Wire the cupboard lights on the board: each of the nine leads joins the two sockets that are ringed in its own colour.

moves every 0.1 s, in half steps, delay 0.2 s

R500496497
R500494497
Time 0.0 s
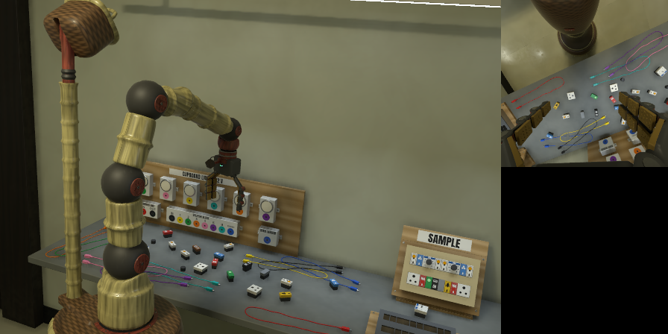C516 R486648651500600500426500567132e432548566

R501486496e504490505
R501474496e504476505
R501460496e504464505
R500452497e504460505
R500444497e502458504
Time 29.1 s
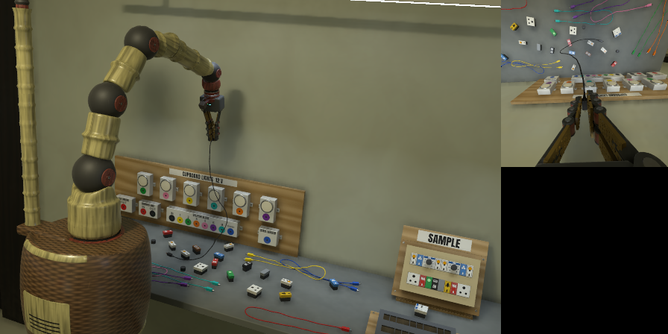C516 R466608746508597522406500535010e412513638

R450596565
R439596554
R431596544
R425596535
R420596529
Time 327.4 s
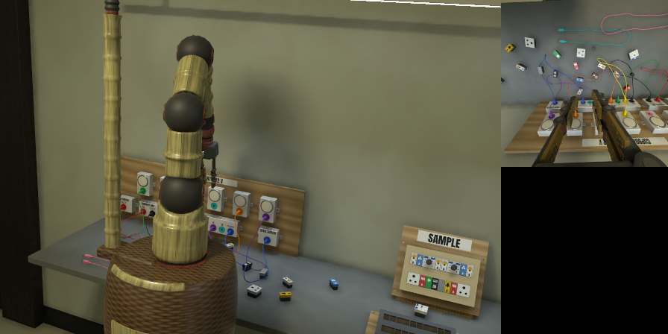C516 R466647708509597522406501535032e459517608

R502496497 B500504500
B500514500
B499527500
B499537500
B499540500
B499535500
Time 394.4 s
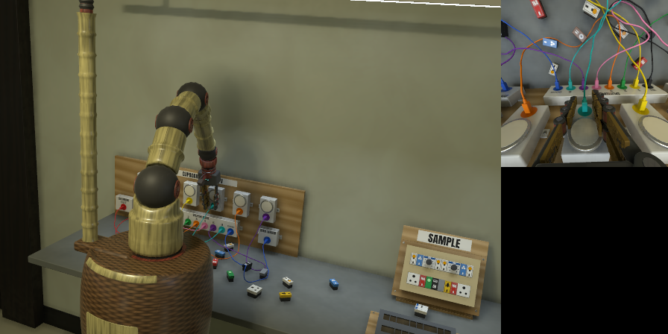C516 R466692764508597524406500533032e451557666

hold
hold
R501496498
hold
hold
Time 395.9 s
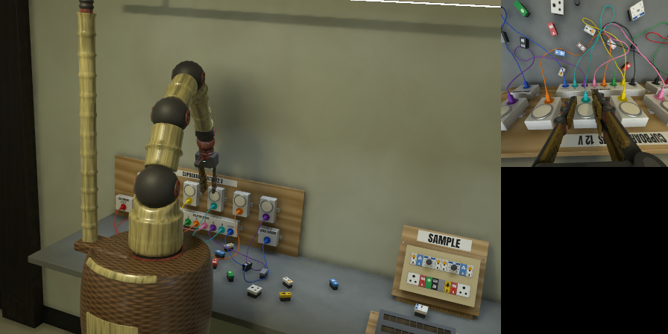C516 R463667752508597524406500534032e449538653

R485448381
R486454379
R489462379497502500500
R491466380
R490468384
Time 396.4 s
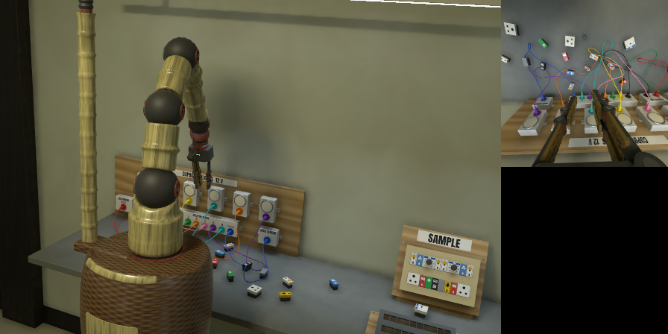C516 R459653722509597524406500535032e446519629

R492474395
R494480409
R495486428
R497488446
R499492470
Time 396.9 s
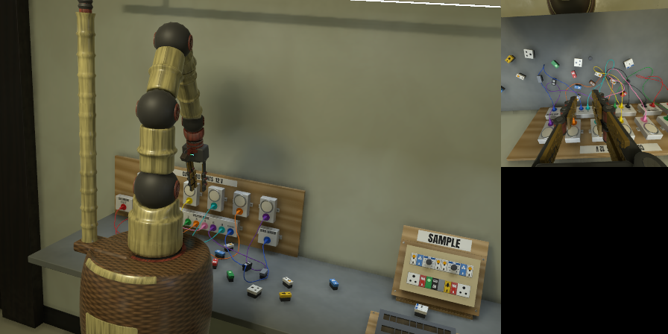C516 R457647696509597523407500536032e443509605

hold
hold
R501498498499500502500
hold
hold
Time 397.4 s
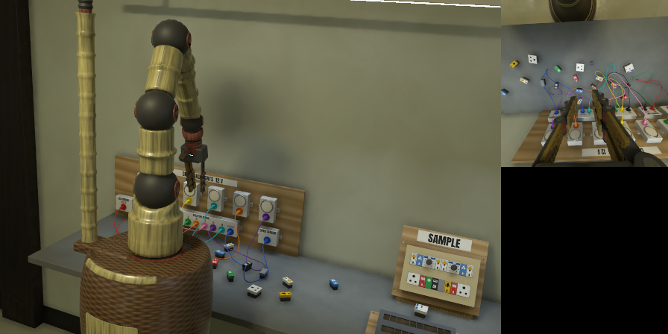C516 R457646691509597522407500536032e443507599

hold
hold
hold
hold
hold
hold
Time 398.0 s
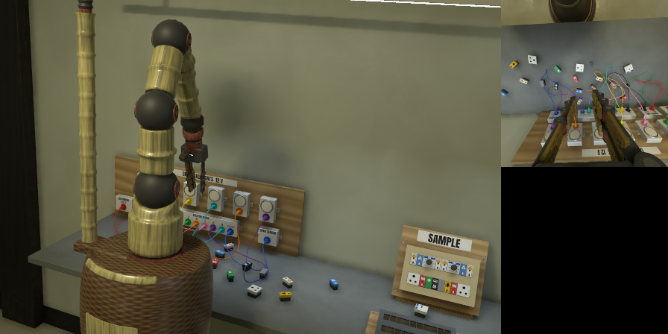C516 R457646691508597522407500536033e443507599

hold
hold
hold
hold
hold
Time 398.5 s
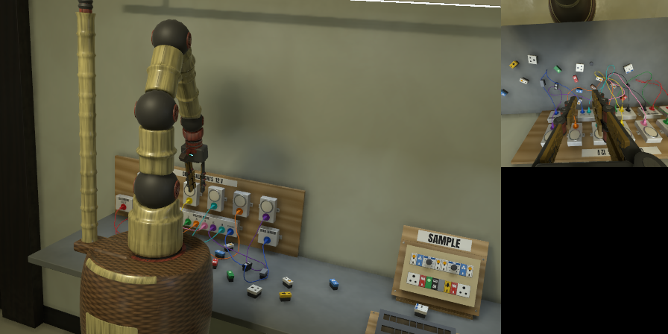C516 R457646691508597522407500536032e443507599

hold
hold
hold
hold
hold
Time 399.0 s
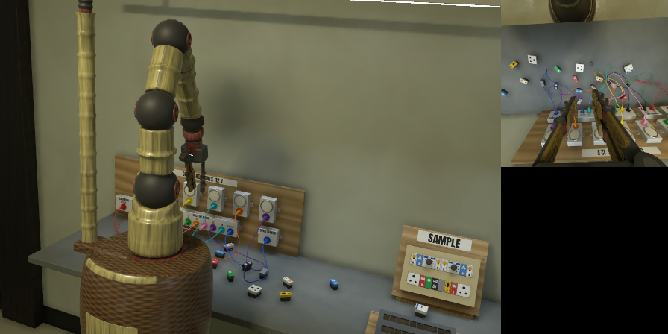C516 R457646691508597522407500536032e443507599

done
